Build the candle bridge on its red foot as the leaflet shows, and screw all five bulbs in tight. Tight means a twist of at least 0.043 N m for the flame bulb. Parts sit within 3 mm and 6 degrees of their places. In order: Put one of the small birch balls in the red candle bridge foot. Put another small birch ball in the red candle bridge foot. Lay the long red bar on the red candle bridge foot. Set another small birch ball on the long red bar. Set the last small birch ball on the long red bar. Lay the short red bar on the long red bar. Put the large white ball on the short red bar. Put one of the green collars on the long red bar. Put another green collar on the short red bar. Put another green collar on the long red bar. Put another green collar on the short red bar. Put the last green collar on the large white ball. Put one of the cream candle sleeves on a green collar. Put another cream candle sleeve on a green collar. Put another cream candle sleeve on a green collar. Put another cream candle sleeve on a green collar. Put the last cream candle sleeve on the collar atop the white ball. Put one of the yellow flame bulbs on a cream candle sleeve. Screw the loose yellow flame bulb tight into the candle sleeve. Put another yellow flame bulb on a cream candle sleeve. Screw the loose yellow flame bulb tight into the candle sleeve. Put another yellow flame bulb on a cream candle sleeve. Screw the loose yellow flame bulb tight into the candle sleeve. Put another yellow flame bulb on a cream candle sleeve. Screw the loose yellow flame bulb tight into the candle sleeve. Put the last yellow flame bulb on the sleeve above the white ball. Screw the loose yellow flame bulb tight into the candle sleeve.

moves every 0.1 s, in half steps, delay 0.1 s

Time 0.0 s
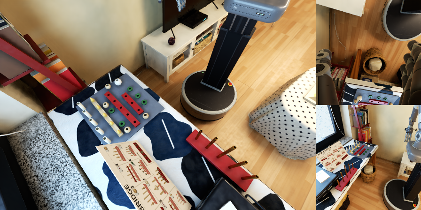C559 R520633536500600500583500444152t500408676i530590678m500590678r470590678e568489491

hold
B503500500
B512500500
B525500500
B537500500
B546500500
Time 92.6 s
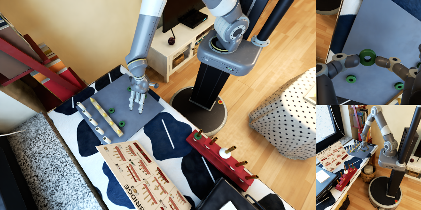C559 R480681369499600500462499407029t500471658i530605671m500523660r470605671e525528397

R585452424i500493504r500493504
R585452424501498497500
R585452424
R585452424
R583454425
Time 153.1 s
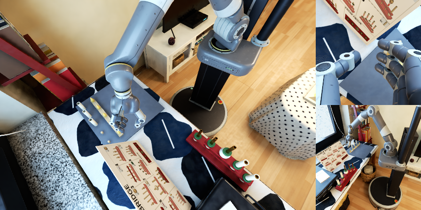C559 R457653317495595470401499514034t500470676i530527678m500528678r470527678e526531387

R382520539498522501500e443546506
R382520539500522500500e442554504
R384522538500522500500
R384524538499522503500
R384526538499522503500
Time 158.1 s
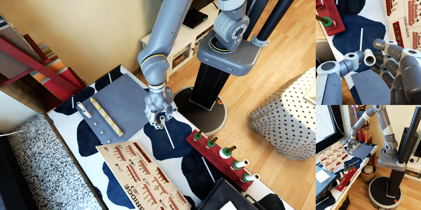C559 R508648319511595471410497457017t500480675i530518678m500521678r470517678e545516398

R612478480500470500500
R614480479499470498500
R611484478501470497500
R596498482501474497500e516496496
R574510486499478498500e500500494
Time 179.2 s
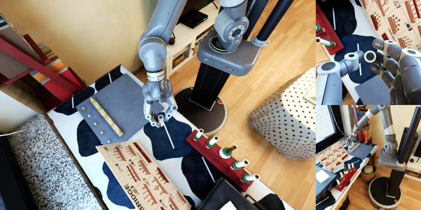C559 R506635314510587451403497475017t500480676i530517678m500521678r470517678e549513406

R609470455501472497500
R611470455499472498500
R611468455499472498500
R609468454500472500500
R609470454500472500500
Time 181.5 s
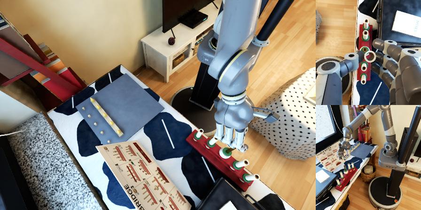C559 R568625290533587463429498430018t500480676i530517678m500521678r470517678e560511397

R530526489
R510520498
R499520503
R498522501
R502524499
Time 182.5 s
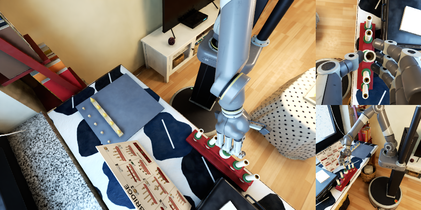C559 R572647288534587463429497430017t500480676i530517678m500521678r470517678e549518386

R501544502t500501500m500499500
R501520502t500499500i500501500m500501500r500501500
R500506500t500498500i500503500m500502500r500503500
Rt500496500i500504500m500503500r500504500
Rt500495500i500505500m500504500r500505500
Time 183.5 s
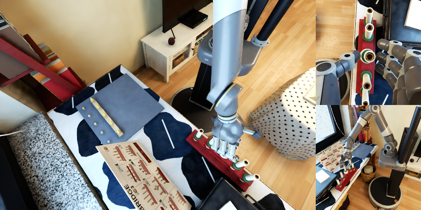C559 R572651288533587462429497430033t500471676i530527678m500528679r470527678e546521384

R457424527507488506500
R429438543510486509500m500500499
R407474555510484509500
R399506561509484507500
R398522563509484507500t500501500
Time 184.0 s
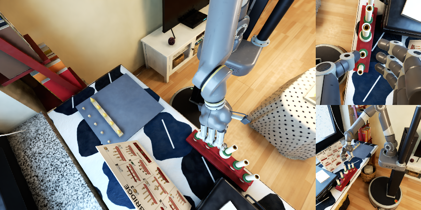C559 R552640301531591472439497421033t500470676i530527678m500527678r470527678e550515394

R398528565510484509500t500504499i500499500m500499500r500498500
R399532563508486510500t500502500i500498500m500498500
R397536557508486510500t500503499i500499500m500499500e456518508
R393536552508486510500t500501500i500498500m500498500r500499500e450524503
R391536546508484510500e452526498
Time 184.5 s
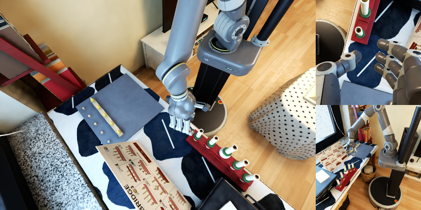C559 R520650318526595484452498412029t500473676i530526678m500525678r470526678e539520396

R390536538507484512500e453530494
R390536530507486512500t500499500
R387536523507486512500
R383536513507486512500
R385534506507486512500
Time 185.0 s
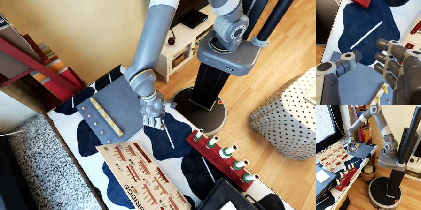C559 R489660325518598492465499406029t500473676i530525678m500525678r470525678e525530393

R385534500505486513500
R383534494503486514500
R384536492503484514500
R386538491505484513500
R386540491503486514500
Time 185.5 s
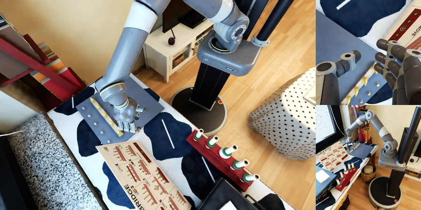C559 R460669324509600498477500403029t500472676i530525678m500525678r470525678e511547386

R388542492503486514500
R407546491502488512500
R431548493500490511500
R462530495
R489508498500498504500
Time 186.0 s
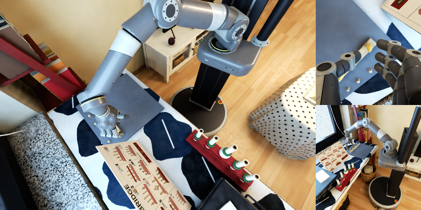C559 R438680323501600500487500401029t500472676i530525678m500525678r470525678e503565380

hold
hold
hold
hold
R501542497
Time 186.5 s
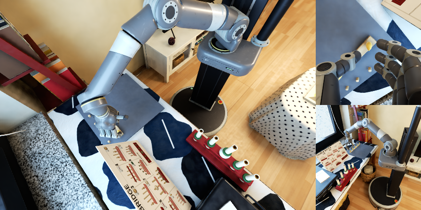C559 R438681323500600500487500401029t500472676i530525678m500525678r470525678e503564380

R503578497500498500500
R503572497
R500538500t500504500i500496500m500497500r500496500
R501516502m500496500r500495500
Rt500504500i500495500m500496500r500495500
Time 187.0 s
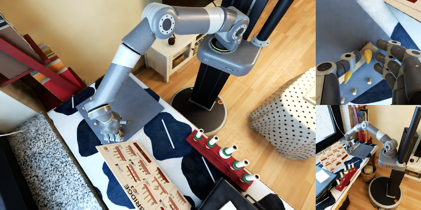C559 R438694322500600500488500401023t500475676i530522678m500522678r470522678e501573378

R500504500t500504500i500495500m500496500r500495500
R500500500t500504500i500495500m500496500r500495500
Rt500504500i500495500m500496500r500495500
Rt500504500i500495500m500496500r500495500
Rt500504500i500496500m500496500r500496500
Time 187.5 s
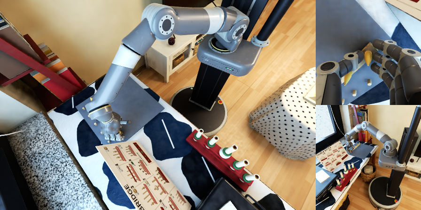C559 R438695322500600500488500401015t500480676i530515678m500518678r470515678e500573378

Rt500501500i500500499m500499500r500500499
R500496500t500501499
R500488500t500504499i500499500m500497499r500499500
R500476500
R500454500t500503499m500496499
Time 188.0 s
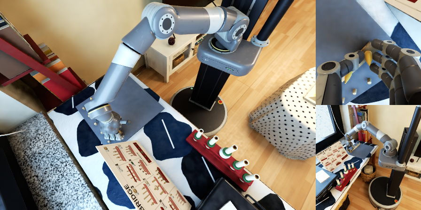C559 R438692322500600500488500401013t500481676i530513678m500518679r470514678e501571378

R508434499500496500500e511456517
R542426497500470500500
R576430493500442500500
R601440491500430500500
R614454490502428499500
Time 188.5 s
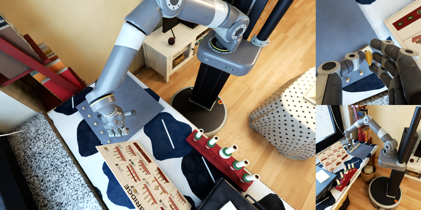C559 R456673321499600499531500405013t500481676i530513678m500518679r470513678e508552384

R618462491502428499500
R620466490501428497500
R618466491501428497500
R618468491501428497500
R619468488501428497500
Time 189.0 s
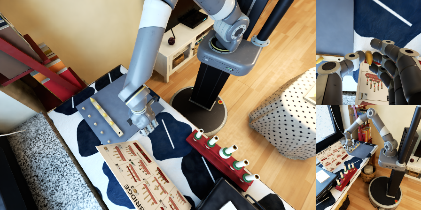C559 R485664319499600499581500441013t500481676i530513678m500518679r470513678e520535390

R619468488502428499500
R618468491502428499500e535466515
R618468491501428497500
R617468489501428497500
R619468488499428498500
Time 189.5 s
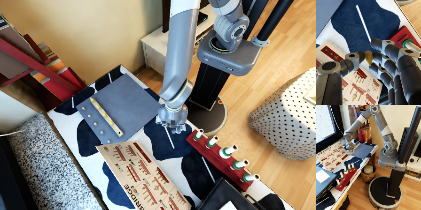C559 R518655316499600500600501507013t500481676i530513678m500518679r470513678e531525393

R620472490501430497500
R616478491501432497500
R601492491501438497500
R580506492500450500500
R545508494499472498500
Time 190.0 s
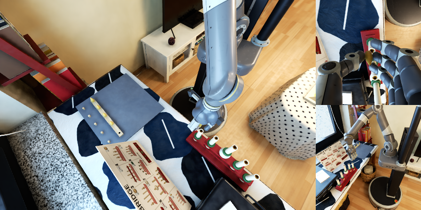C559 R547651313499600500578501563013t500481676i530513678m500518679r470513678e538521391

hold
hold
R498500501
R500502500500500500500m500495498
R496512495m500494498r500499500
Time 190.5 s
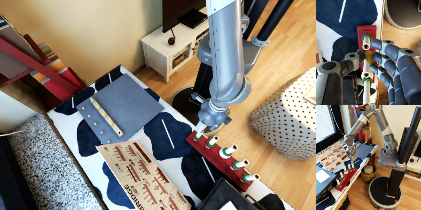C559 R549652313500600500575500566013t500481676i530513678m500518679r470513678e538522391

R492522490502500499500
R493522492t500503499
R497516499
R501516502
R501520502
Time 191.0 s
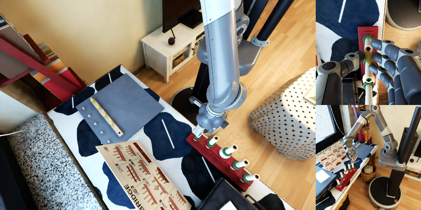C559 R548657312500600501575499566013t500481676i530513678m500517678r470512678e535525387

R500518500
R500512500
R500508500
R500508500497508499500
R498504501493548494500
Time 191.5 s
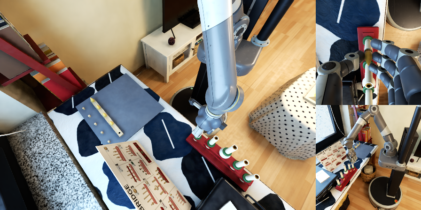C559 R548660312501600500577499564013t500481676i530513678m500517678r470512678e534526385

R497500503491590486500
R497502503493610481500
R496502501495614476500
R496502501498612477500
R497500503502610478500
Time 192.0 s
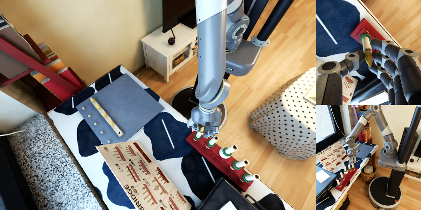C559 R547661312512599488595485472013t500482675i530513678m500518679r470512678e537522390

R499500503509610479500
R498500501515610482500
R500500500515610484500
R500500500515610484500
R500500500515608484500
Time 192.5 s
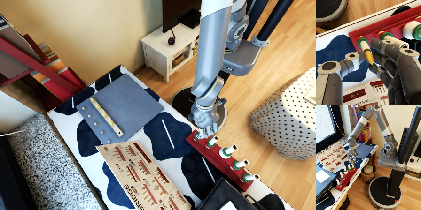C559 R547661313515598485506484401013t500482675i530513678m500518679r470512678e546519388

R500500500515608484500
R500500500515608484500
R500500500517610483500
R500500500517610483500e523498487
R500500500515608484500
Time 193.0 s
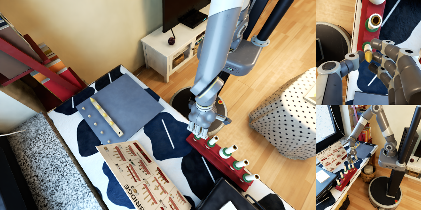C559 R547661312515598485416505446013t500481676i530513678m500517678r470512678e554517384

R500500500515608484500
R500500500517610483500
R500500500518610485500
R499500498518608485500
R499500498515608484500
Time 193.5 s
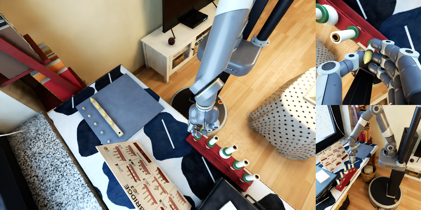C559 R547661312515598486409519538013t500480676i530513678m500517678r470512678e561517380

R499500498515610484500
R499500498515610484500
R499502498517610483500
R499502498517610483500
R499500498518610485500
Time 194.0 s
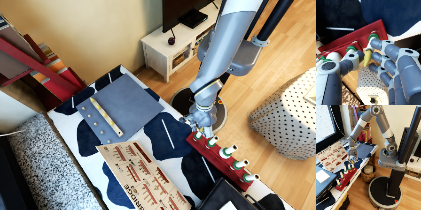C559 R547661312515598485493516599014t500480676i530513678m500517678r470512678e568517376

R500500500516610486500e520502491
R500502500514602486500
R498500501509562490500
R500500500503520497500
hold
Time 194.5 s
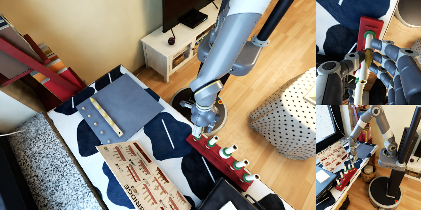C559 R547661312515598485560503580013t500481675i530513678m500518679r470512678e572517374

hold
R500500500500494500500t500502500m500495499
R500500500499482503500t500501500m500498500
R500500500492446507500t500499500i500501500m500501500r500501500
R500500500486410514500t500498500i500503500m500502500r500503500
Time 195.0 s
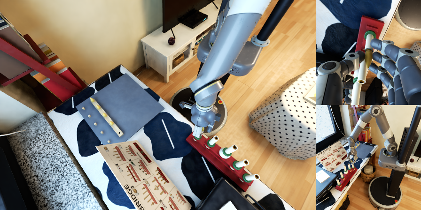C559 R547661312515598486543507590014t500481676i530513678m500519679r470512678e571517375

R500500500485394516500t500496500i500504500m500504500r500504500
R500498500483390517500t500496500i500505500m500504500r500505500
R500498500482390515500m500503500
R501500502484392514500t500499500i500505500m500500499r500506500
R500500500485392516500
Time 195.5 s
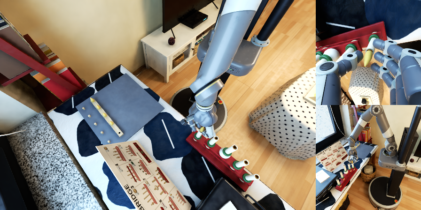C559 R547661312515598485442520579023t500477676i530519678m500523679r470518678e565516378

R500500500485390516500
R500498500484390514500
R500498500482392515500
R501500502482392515500
R501500502485390516500e468504516
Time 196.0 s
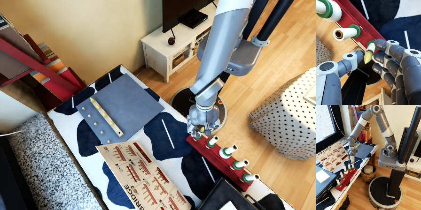C559 R547661312515598485402512485022t500477676i530521678m500522678r470521678e558517382

R498500501485392516500
R498498501484392514500
R500498500484392514500
R500500500483392517500
R498500501483392517500
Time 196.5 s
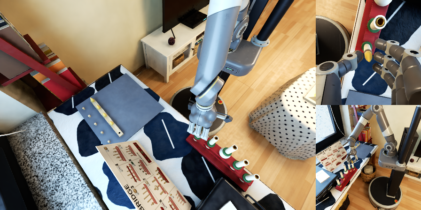C559 R547660312514598485465491407022t500477676i530521678m500522678r470521678e550518386

R498500501485390516500
R500500500485392516500
R500500500484392514500
R500500500484390514500
R498500501485390516500
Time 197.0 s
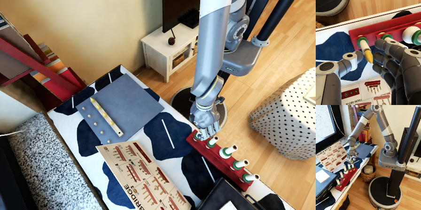C559 R547660312515598485565479427022t500477676i530521678m500522678r470521678e540521390

R498500501485392516500
R502498499485392516500
R499498498483392517500
R499500498482392515500t500504500i500497500m500496500r500496500
R500500500484392514500t500505500i500496500m500495500
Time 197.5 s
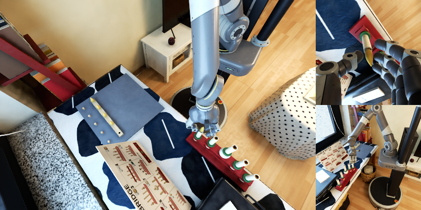C559 R547660312515598485596489524020t500477676i530521678m500521678r470521678e530526395

R500500500485398516500t500505500i500496500m500495500r500496500
R500500500489432510500t500505500i500496500m500499500r500496500
R500500500495470504500t500505500i500496500m500500499r500496500
R500500500500496500500t500500499i500496500r500496500
R502500499504516499500t500502499i500501500m500496499r500501500
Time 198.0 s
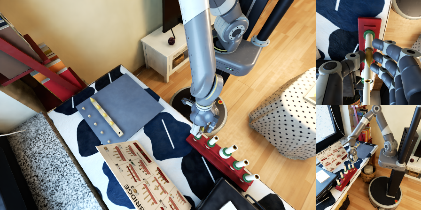C559 R547660312515598485571500570015t500482676i530514678m500520678r470514678e524529398

R503500501510556492500t500505498i500500499m500494499r500500499
R501500502514594486500t500506498
R500500500515608484500
R500500500515610484500r500499500
R501500502517610483500m500494498
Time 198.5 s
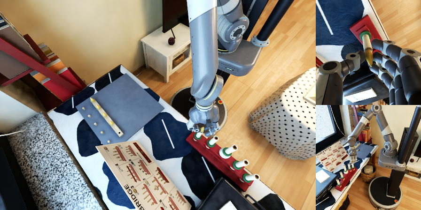C559 R547660312515598485599484495013t500483675i530514677m500519679r470514677e533524394

R502500499517610483500
R502500499517610483500
R502500499515610484500
R502500499515610484500
R500500500517610483500
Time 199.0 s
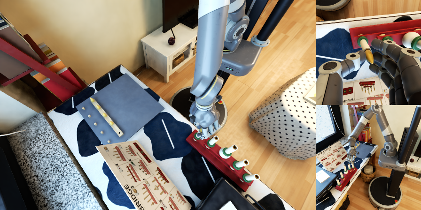C559 R547660313515598485528482406013t500483675i530514677m500519679r470514677e544519389

R499500498517608483500
R499500498516608486500
R499500498516610486500
R499500498517610483500
R499500498517610483500
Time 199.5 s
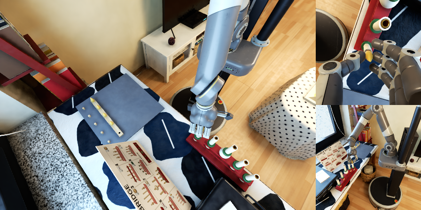C559 R547660313515598486438498422012t500482676i530514677m500518678r470514677e553517385

R499500498515610484500
R499500498516610486500e520496491
R499500498518610485500
R497502499517610483500
R497500499515610484500
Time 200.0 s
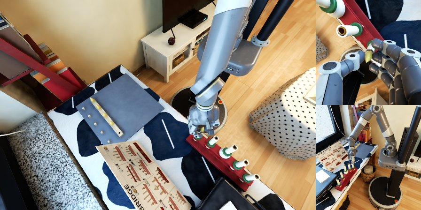C559 R547660312515598486406518528013t500481676i530514677m500517678r470514677e560517381

R498500501515610484500m500497499
R498502501517610483500
R498502501517610483500
R498502501518608485500
R498502501516606486500
